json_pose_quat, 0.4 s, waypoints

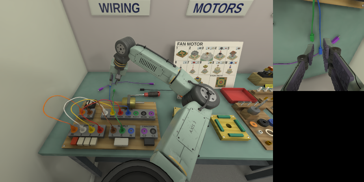R 744 149 99, 16 37 -92, -12 93 35, 19. Base. Camera 239 2 503, 73 2 -69, 2 -100 0
{"arm": {"position": [0.744, 0.149, 0.099], "rotation": [0.090, -0.044, 0.978, 0.183], "gripper": 0.019}, "base": [0.000, 0.000, 0.000]}

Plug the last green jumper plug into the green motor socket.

{"arm": {"position": [0.753, 0.153, 0.073], "rotation": [0.097, -0.113, 0.969, 0.199]}}
